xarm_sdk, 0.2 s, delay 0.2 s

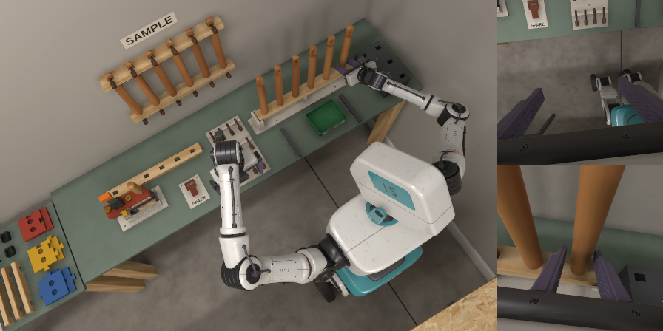R 704 -370 132, 82 -3 -57, -4 -100 -1, 46. L 381 303 485, 0 0 -100, 0 -100 0, 128. Base. Camera 13 348 1631, 33 -8 -94, -53 -84 -12
right.set_servo_cartesian([703.5, -370.5, 131.7, -179.1, -55.1, -2.9])
right.set_gripper_position(306)
left.set_servo_cartesian([381.2, 302.8, 484.8, 180.0, 0.0, 0.0])
left.set_gripper_position(850)
base.move(0.0, 0.0, 0.0)

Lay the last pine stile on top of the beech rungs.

right.set_servo_cartesian([670.5, -362.5, 137.1, -180.2, -54.5, -1.0])
right.set_gripper_position(446)
left.set_servo_cartesian([381.2, 302.5, 484.9, 180.0, 0.0, 0.0])
base.move(0.1, 0.0, 0.0)
